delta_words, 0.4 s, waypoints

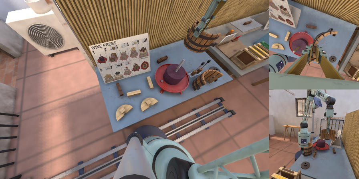R 378 342 526, -1 100 2, 84 0 54, 12. Base. Head 45 66. Camera 1443, 0 91 41, 100 0 0

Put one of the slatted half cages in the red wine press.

R left 8 up 43 near 73 tipnear 1 ccw 25 close 12 B500500500
